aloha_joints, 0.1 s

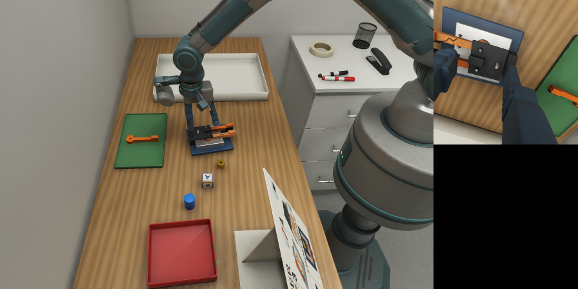R joints -16 51 87 0 42 69, 627 175 84, 0 0 -100, 80 60 0, 63. Torso joints 252. Base. Camera 282 788 736, 27 -63 -73, -91 -42 3
[-0.286, 0.881, 1.523, -0.001, 0.737, 1.210, 0.70, 0.252, 0.000, 0.000, 0.000]

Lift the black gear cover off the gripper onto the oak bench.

[-0.285, 0.910, 1.517, -0.002, 0.713, 1.210, 0.70, 0.252, 0.000, 0.000, 0.000]
